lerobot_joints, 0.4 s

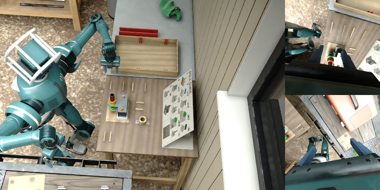R joints -5 127 33 102 -47 103 -150, 341 -337 411, 0 0 -100, 0 -100 0, 110. L joints 117 85 -95 134 -73 103 -18, 291 317 236, 1 -2 -100, 94 34 1, 57. Torso joints 392. Base. Camera 895 -753 1871, -18 51 -84, 92 39 4
{"right_j1.pos": -5.3, "right_j2.pos": 126.6, "right_j3.pos": 33.3, "right_j4.pos": 102.4, "right_j5.pos": -47.5, "right_j6.pos": 103.0, "right_j7.pos": -149.7, "right_grip.pos": 100, "left_j1.pos": 117.2, "left_j2.pos": 84.9, "left_j3.pos": -95.2, "left_j4.pos": 134.4, "left_j5.pos": -72.6, "left_j6.pos": 102.5, "left_j7.pos": -18.5, "left_grip.pos": 52, "t1.pos": 391.9, "forward.pos": 0.0, "left.pos": 0.0, "turn_left.pos": 0.0}

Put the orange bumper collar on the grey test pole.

{"right_j1.pos": -5.3, "right_j2.pos": 126.7, "right_j3.pos": 33.3, "right_j4.pos": 102.4, "right_j5.pos": -47.5, "right_j6.pos": 103.0, "right_j7.pos": -149.6, "right_grip.pos": 100, "left_j1.pos": 117.2, "left_j2.pos": 85.5, "left_j3.pos": -95.0, "left_j4.pos": 134.2, "left_j5.pos": -72.6, "left_j6.pos": 103.3, "left_j7.pos": -19.1, "left_grip.pos": 52, "t1.pos": 391.9, "forward.pos": 0.0, "left.pos": 0.1, "turn_left.pos": 0.0}
